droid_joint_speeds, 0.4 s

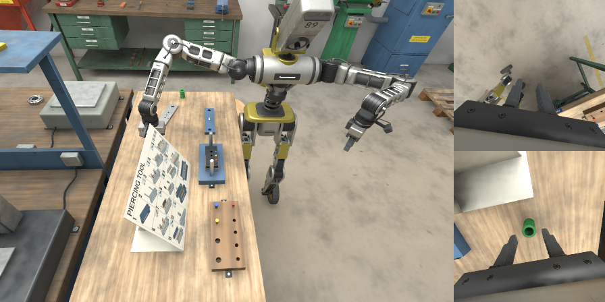R joints 23 110 -62 91 112 -54 -21, 242 -609 82, 0 0 -100, 1 -100 0, 51. L joints 102 52 -89 108 100 -97 101, 419 219 244, 0 1 -100, 70 -71 0, 29. Torso joints 480. Base. Camera 1083 -356 921, -68 8 -73, 5 100 5

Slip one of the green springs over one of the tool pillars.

[-0.05, -0.16, -0.07, -0.09, -0.07, 0.13, 0.02, 0.54, 0.00, 0.00, 0.00, 0.00, 0.00, 0.00, 0.00, 0.74, 0.000, 0.000, 0.000, 0.000]
